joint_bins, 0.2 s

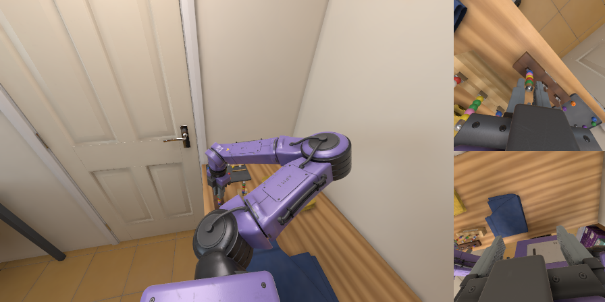R joints 148 2 83 62 88 145 -170, 355 46 496, 0 0 -100, 0 -100 0, 94. L joints 117 15 -91 133 98 -81 97, 73 550 110, 0 0 -100, -63 77 0, 19. Torso joints 699. Base. Head 84 33. Camera 59 89 635, 9 83 -55, 99 -10 0

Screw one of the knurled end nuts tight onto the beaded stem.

128 128 128 128 128 128 128 255 131 128 128 128 125 131 213 51 128 128 128 128 128 128
